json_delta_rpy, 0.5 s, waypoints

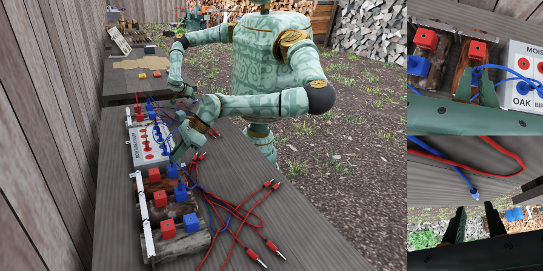R 306 -288 55, -56 -51 -65, 67 -75 1, 31. L 558 364 127, 65 0 -76, -1 -100 -1, 12. Base. Camera 675 979 578, -29 -81 -51, -94 33 0

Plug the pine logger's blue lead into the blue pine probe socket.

{"right": {"position": {"x": 0.0, "y": 0.5, "z": -0.2}, "rotation": {"roll": 0.2, "pitch": -0.4, "yaw": -0.3}}, "left": {"position": {"x": 0.0, "y": 0.0, "z": -10.0}, "rotation": {"roll": -0.2, "pitch": 0.5, "yaw": -0.6}, "grip": 0.00}, "base": {"forward": 0.0, "left": 0.8, "turn_left": 0.0}}
